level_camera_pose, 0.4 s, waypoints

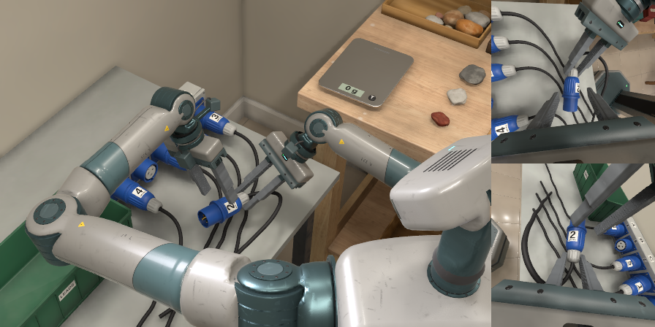R -13 1290 1072, -67 72 -19, -56 -32 76, 31. L -70 1230 1038, 32 95 -7, 76 -30 -57, 70. Camera 2072, -1 74 68, 100 1 0
R497822518433572481444468576031 L483808510532595493576470443070

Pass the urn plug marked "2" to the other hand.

R496820521432573495467476591000 L478804514546589504584458466070
